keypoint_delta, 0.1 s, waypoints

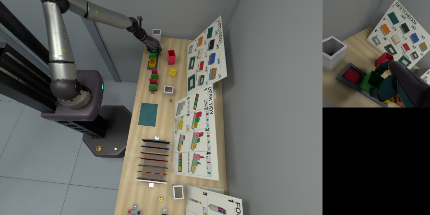R -41 814 728, 0 100 0, 99 0 -11, 39, tips 15 21 125, 23 75 126, 6 75 125, -10 43 56, -22 42 51. Base. Camera 881, 1 93 36, 100 -1 0

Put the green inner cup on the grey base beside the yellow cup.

R497502499498500502508498501t500496500i500503500m500503500r500500500l501499501 B500500500
